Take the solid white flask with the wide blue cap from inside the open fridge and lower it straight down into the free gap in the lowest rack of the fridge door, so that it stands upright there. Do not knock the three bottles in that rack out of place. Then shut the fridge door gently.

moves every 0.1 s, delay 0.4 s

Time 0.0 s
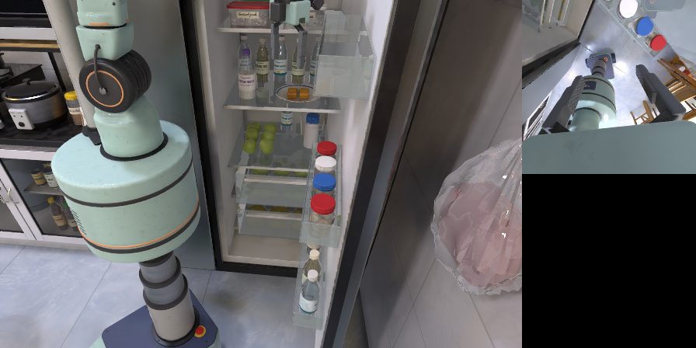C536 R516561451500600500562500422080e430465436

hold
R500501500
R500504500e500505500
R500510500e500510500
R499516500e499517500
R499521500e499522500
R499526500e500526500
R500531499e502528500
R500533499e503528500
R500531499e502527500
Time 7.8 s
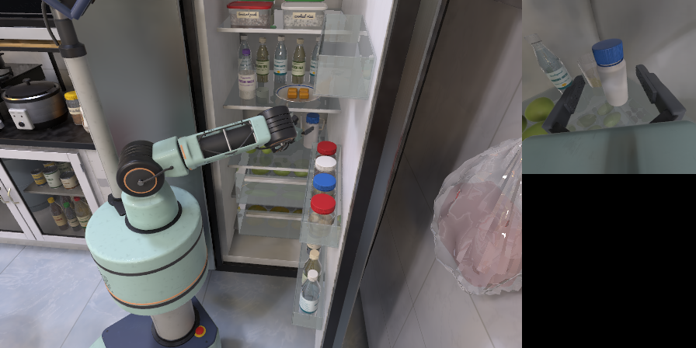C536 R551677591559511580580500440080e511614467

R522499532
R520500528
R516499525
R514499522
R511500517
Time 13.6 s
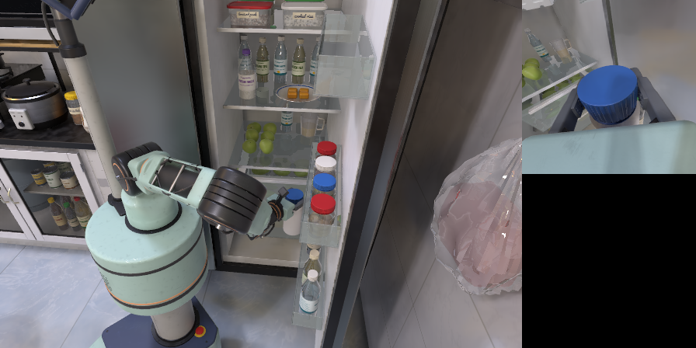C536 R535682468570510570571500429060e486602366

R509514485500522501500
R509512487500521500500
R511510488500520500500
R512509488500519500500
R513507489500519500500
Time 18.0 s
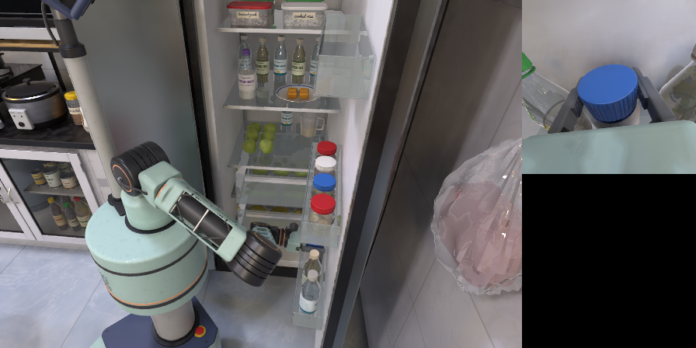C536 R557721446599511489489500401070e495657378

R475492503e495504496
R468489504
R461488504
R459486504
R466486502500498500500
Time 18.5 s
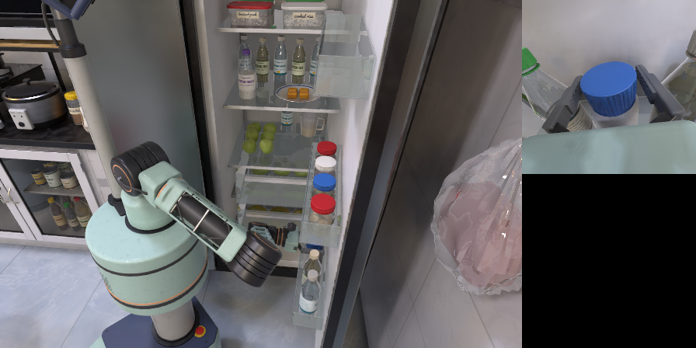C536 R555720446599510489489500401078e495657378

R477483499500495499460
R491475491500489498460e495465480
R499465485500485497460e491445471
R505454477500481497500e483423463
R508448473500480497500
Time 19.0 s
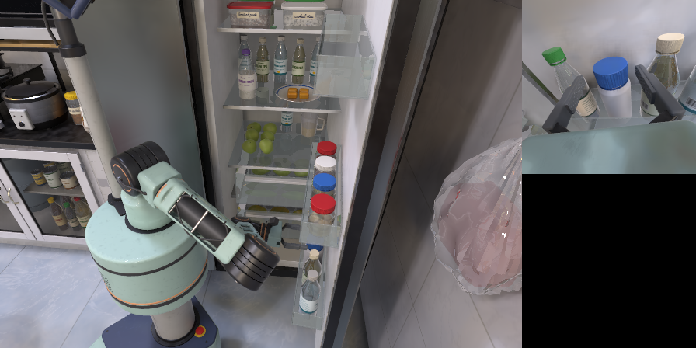C536 R540715448599511491490500400078e494658376

R508449472500480497460
R507455475500483497460
R506466481501487498462
R505475486501491498500
R503485492501494499500
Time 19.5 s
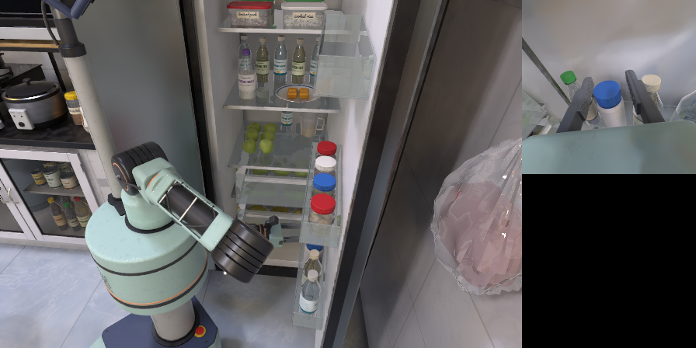C536 R540698440599507513514500401038e489634365

R501493496500497499500
hold
hold
hold
hold
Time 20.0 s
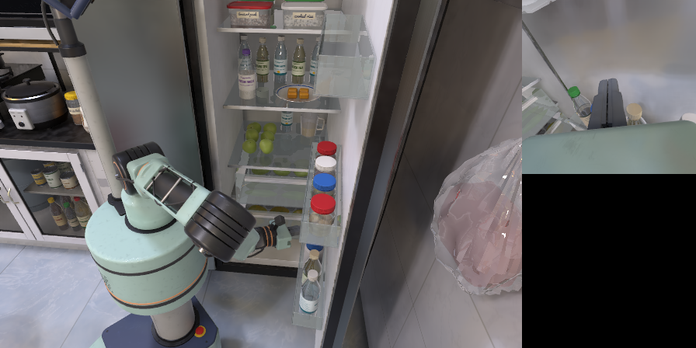C536 R542686433595504529529500404000e480609359

R501500498
R502500488500500499500
R504502470501499498500
R503504448501498497500
R500508430501497498500
R494511419500496499500
R487513418499496502500
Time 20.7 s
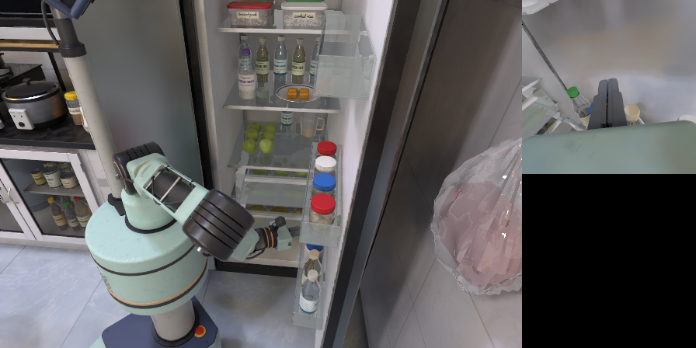C536 R542686433595504530530500405000e479609358

R483513427499496503500
R484510447498497504500
R490506470
hold
hold
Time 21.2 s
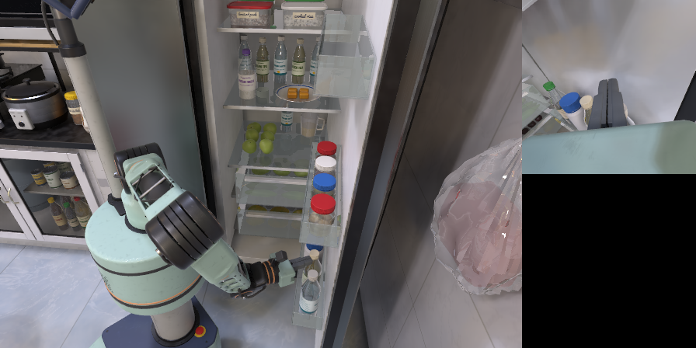C536 R541690402594502534534500406000e466603350

R500500499
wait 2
R501501496500499500500
R502502490500497501500
R505505479500493501500
R508506469499490502500
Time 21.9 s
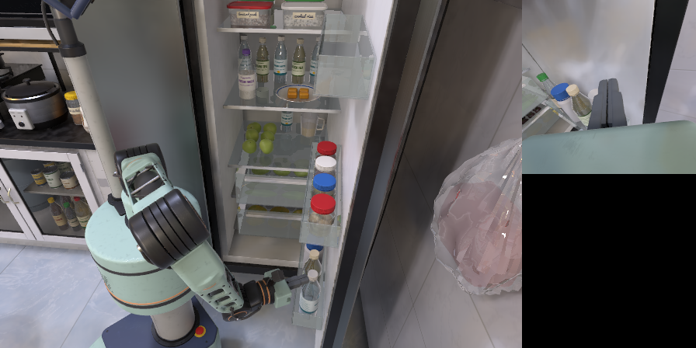C536 R537692391593505536536500407000e460600348

R514508461499485502500
R519508455498481503500
R525506457498478503500
R529503461498477503500
R533499473498476503500
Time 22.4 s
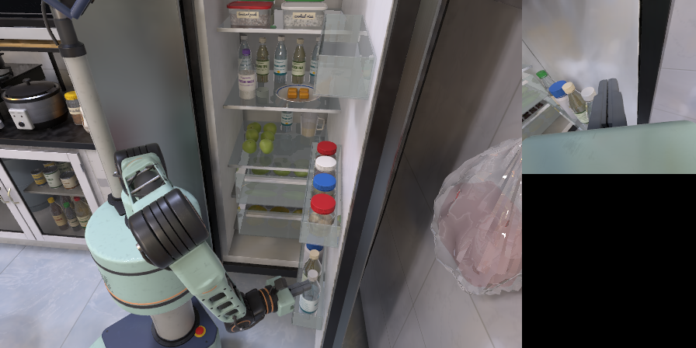C536 R538693387591506540540500408000e460600348

R538495483498476502500
R542491498498476502500
R547487511498477501500
R546485523499480501500
R542486531499485500500e530519523
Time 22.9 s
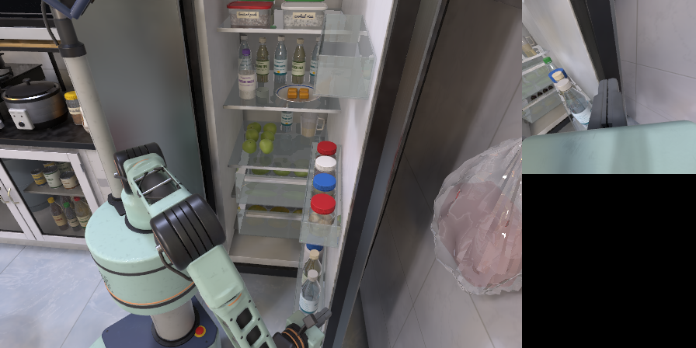C536 R549696369573510567567500426000e468606351

R534488534500490500500e524511520
R527491533500493500500e517505517
R519494530500496500500
R512497527500497500500
R501497521500497500500
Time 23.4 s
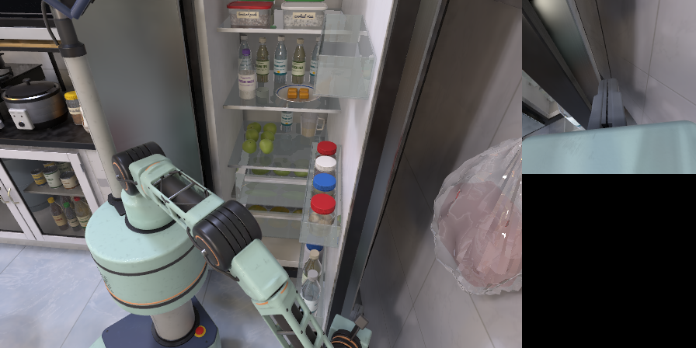C536 R567691373548514587587500451000e484617360

R491498516500496500500
R481499511500495500500
R477499508500495500500
R474500507500494500500
R473499506500494500500
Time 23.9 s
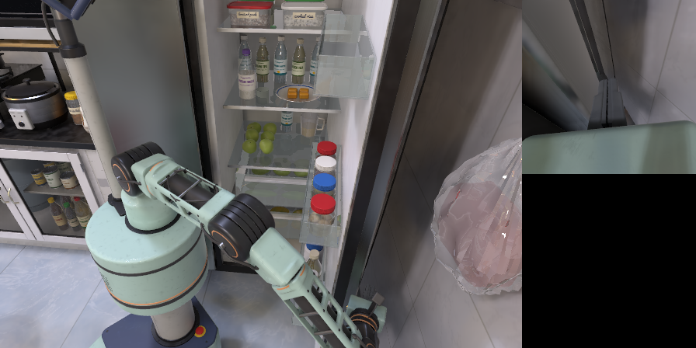C536 R575689386541514590591500458000e490617366

R471500506500493500500
R467499507500491500500
R462500509500489500500e495489498
R457500511500487500500e494489497
R450500514500485500500
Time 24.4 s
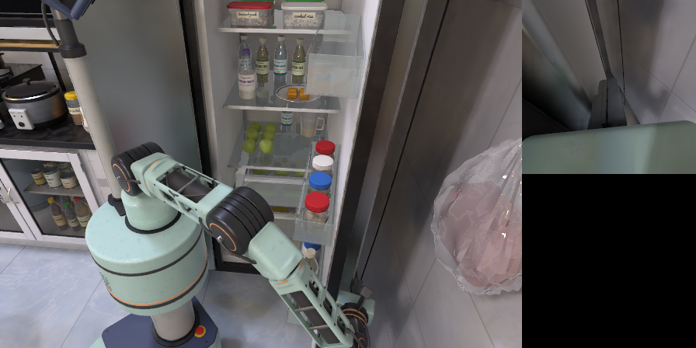C536 R567689389535514593593500464000e489613366

R444500518500483500500
R437500522499482500500
R435499526499481500500
R434499529500481500500e498477507
R435499532500482500500e498479507
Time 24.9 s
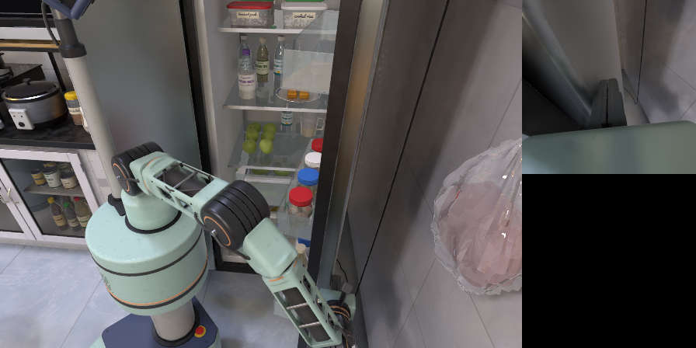C536 R553689393522514597598500478000e487608365

R437499535500483500500e498478508
R440500538500484500500e500479511
R442499541500485500500e502480513
R444500543500486500500e504482514
R447499545499487500500e505483515
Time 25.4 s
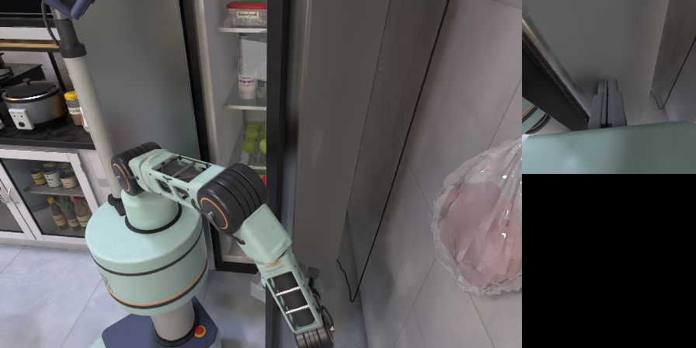C536 R524689404494514599600500506000e486599368

R449500547499488500500
R453500549499489500500
R454500551500490500500
R458500554500491500500e510493518
R460500555500492499500e511496518
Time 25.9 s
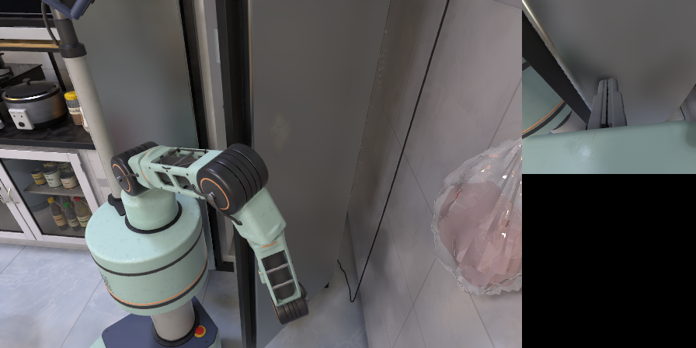C536 R499689421474515595596500526000e486591373

R463500557499492499500e512498520
R466499558499492500500e516500523
R469499559499493500500e517503524
R472499560500494500500e519507526
R475500561500494500500e520509527
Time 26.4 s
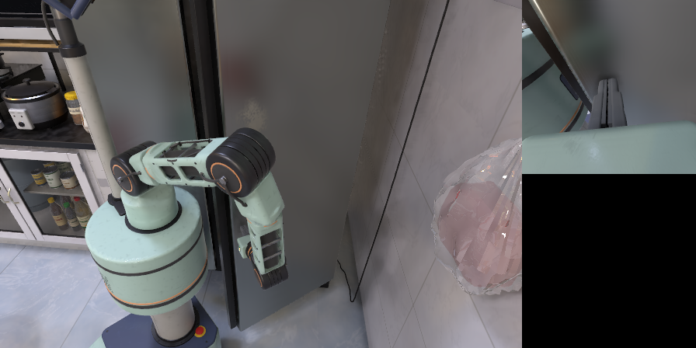C536 R481689443461515591592500540000e490587380

R478500561500495500500e521511530
R482500559499496500500e519511528
R486500554499497499500e517512527
R490499548499497499500e514511524
R493499542
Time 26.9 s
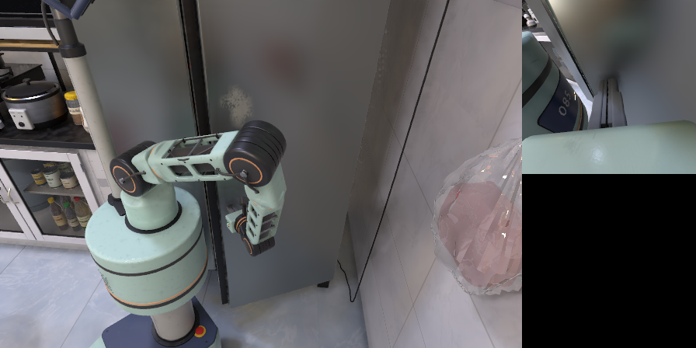C536 R469689465452515587588500548000e498589390

R495500537500498500500
R496500532
R498500529500499500500
R499500525500499500500
R499499522
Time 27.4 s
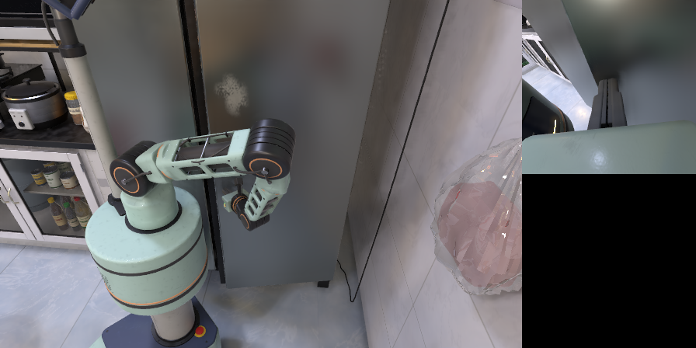C536 R462689490447516583584500554000e505594402

R500500519500499500500
R499499517
R500500515
R500499513
R500500512
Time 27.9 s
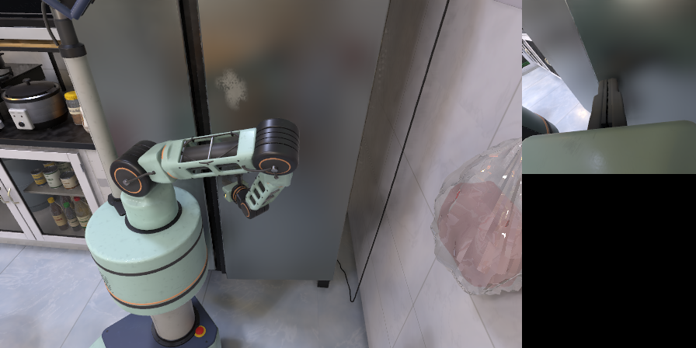C536 R461689503445516582583500556000e509597409

R500500511500499500500
R500500510
R500500507
hold
hold
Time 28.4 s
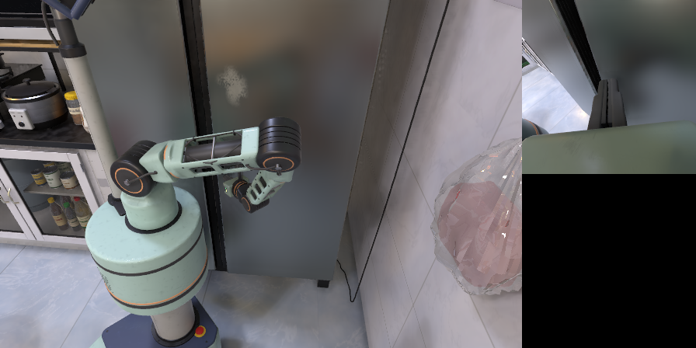C536 R461689509445516582583500556000e510598414

R500499500
hold
hold
hold
hold
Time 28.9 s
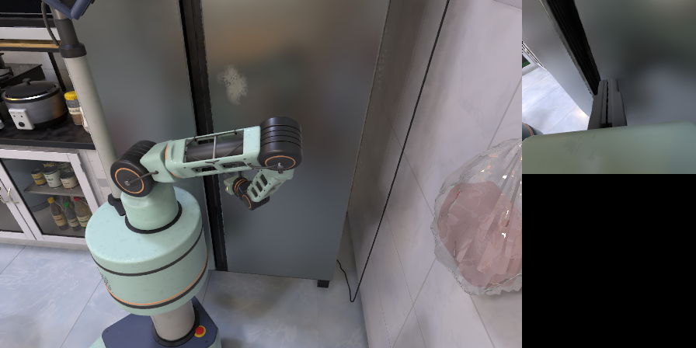C536 R461689512444516581582500557000e511599416

hold
R499500494
R498500487e497498489
R497499476e495495483
R496499468500500500540e493492478
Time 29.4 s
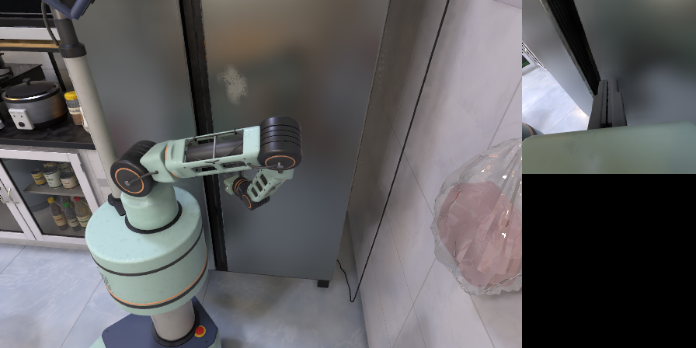C536 R461689512444516581582500557000e511599416

R495498460500500500540e490489476
R494498456500500500540
R494498458500500500540
R494498464500500500540
R496499473500500500538
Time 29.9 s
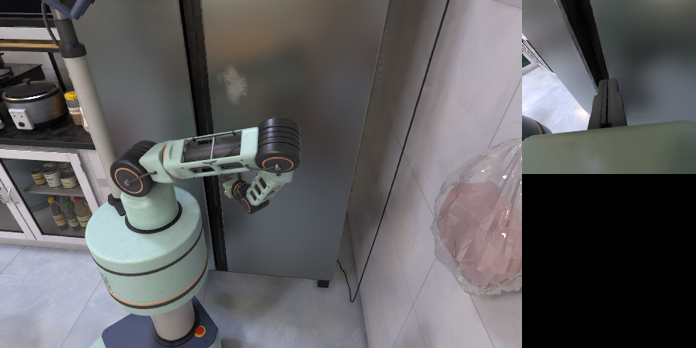C536 R460689505444516581582500557000e509597411

R497499482
R498499490500499500500
hold
hold
R500500500
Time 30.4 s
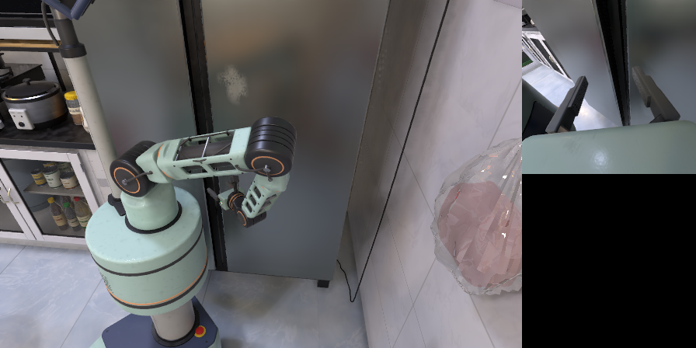C536 R458688490444517581583500556068e505593402

hold
hold
hold
hold
hold
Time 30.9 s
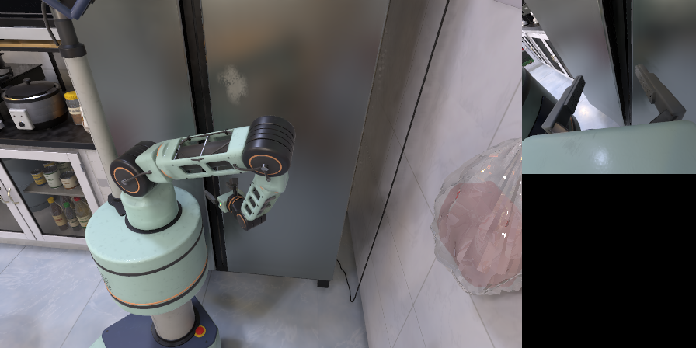C536 R457688487444517581582500557079e504592402

hold
hold
hold
hold
hold
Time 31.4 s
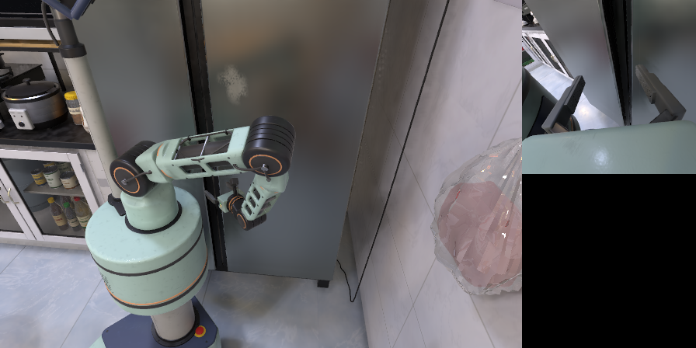C536 R457688487444516581582500557079e504592402

done
